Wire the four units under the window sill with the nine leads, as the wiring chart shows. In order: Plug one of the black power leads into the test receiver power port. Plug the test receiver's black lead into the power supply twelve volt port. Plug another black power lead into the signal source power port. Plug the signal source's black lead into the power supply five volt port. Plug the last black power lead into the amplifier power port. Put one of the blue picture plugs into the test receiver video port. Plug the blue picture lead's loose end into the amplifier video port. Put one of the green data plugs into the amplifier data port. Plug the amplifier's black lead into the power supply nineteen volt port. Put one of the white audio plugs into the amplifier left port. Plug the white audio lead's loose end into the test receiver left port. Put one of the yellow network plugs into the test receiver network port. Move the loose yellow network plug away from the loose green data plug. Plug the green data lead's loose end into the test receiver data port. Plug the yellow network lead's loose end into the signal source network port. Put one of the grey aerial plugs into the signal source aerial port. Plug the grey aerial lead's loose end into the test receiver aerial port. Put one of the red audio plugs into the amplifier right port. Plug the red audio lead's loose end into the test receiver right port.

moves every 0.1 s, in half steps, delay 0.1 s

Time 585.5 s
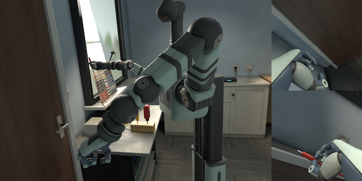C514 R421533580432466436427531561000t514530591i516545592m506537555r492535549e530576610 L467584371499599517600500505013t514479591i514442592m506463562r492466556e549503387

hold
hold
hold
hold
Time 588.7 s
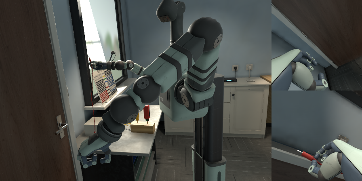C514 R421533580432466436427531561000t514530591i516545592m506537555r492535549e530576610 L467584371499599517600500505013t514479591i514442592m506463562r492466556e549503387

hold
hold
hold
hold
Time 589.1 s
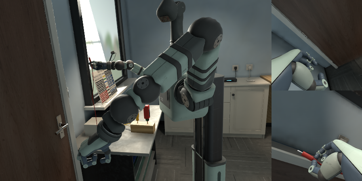C514 R421533580432466436427531561000t514530591i516545592m506537555r492535549e530576610 L467584371499599517600500505013t514479591i514442592m506463562r492466556e549503387

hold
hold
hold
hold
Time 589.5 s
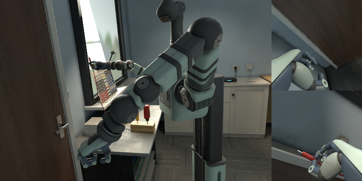C514 R421533580432466436427531561000t514530591i516545592m506537555r492535549e530576610 L467584371499599517600500505013t514479591i514442592m506463562r492466556e549503387

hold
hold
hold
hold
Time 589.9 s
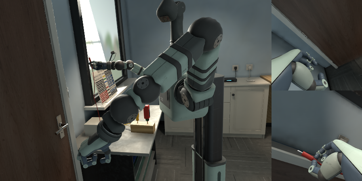C514 R421533580432466436427531561000t514530591i516545592m506537555r492535549e530576610 L467584371499599517600500505013t514479591i514442592m506463562r492466556e549503387

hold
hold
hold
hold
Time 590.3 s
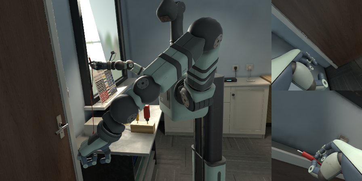C514 R421533580432466436427531561000t514530591i516545592m506537555r492535549e530576610 L467584371499599517600500505013t514479591i514442592m506463562r492466556e549503387

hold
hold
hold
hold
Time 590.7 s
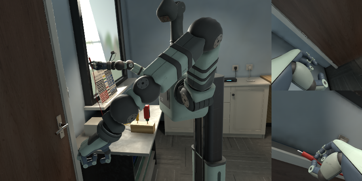C514 R421533580432466436427531561000t514530591i516545592m506537555r492535549e530576610 L467584371499599517600500505013t514479591i514442592m506463562r492466556e549503387

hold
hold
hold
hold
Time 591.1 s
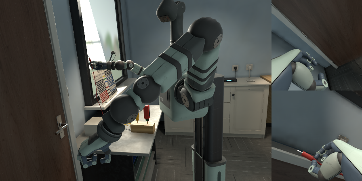C514 R421533580432466436427531561000t514530591i516545592m506537555r492535549e530576610 L467584371499599517600500505013t514479591i514442592m506463562r492466556e549503387

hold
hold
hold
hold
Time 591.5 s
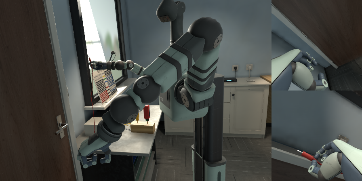C514 R421533580432466436427531561000t514530591i516545592m506537555r492535549e530576610 L467584371499599517600500505013t514479591i514442592m506463562r492466556e549503387

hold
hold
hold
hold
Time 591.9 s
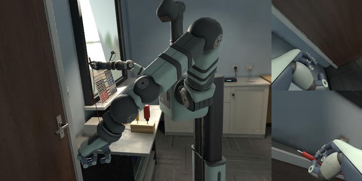C514 R421533580432466436427531561000t514530591i516545592m506537555r492535549e530576610 L467584371499599517600500505013t514479591i514442592m506463562r492466556e549503387

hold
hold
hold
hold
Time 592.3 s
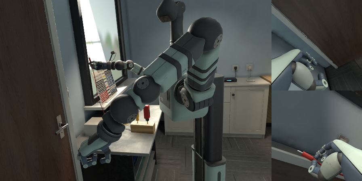C514 R421533580432466436427531561000t514530591i516545592m506537555r492535549e530576610 L467584371499599517600500505013t514479591i514442592m506463562r492466556e549503387

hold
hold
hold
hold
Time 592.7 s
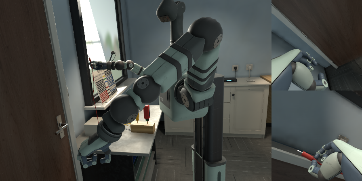C514 R421533580432466436427531561000t514530591i516545592m506537555r492535549e530576610 L467584371499599517600500505013t514479591i514442592m506463562r492466556e549503387

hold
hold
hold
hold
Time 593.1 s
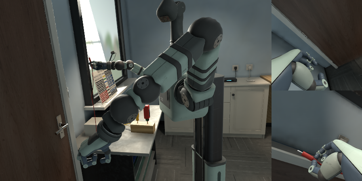C514 R421533580432466436427531561000t514530591i516545592m506537555r492535549e530576610 L467584371499599517600500505013t514479591i514442592m506463562r492466556e549503387

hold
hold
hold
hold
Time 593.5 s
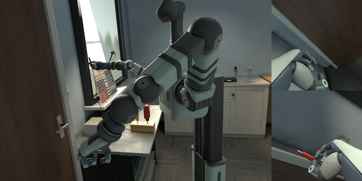C514 R421533580432466436427531561000t514530591i516545592m506537555r492535549e530576610 L467584371499599517600500505013t514479591i514442592m506463562r492466556e549503387

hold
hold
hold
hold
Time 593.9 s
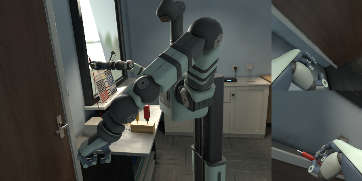C514 R421533580432466436427531561000t514530591i516545592m506537555r492535549e530576610 L467584371499599517600500505013t514479591i514442592m506463562r492466556e549503387

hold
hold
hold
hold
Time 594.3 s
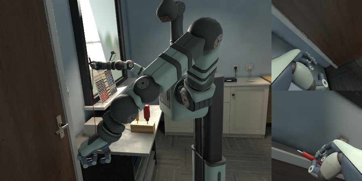C514 R421533580432466436427531561000t514530591i516545592m506537555r492535549e530576610 L467584371499599517600500505013t514479591i514442592m506463562r492466556e549503387

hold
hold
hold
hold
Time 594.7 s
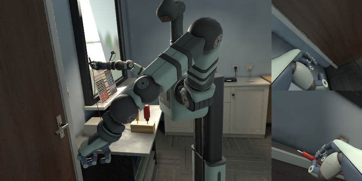C514 R421533580432466436427531561000t514530591i516545592m506537555r492535549e530576610 L467584371499599517600500505013t514479591i514442592m506463562r492466556e549503387

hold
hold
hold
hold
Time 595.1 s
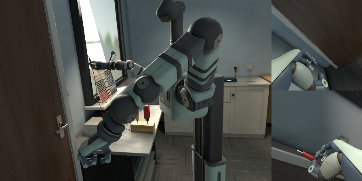C514 R421533580432466436427531561000t514530591i516545592m506537555r492535549e530576610 L467584371499599517600500505013t514479591i514442592m506463562r492466556e549503387

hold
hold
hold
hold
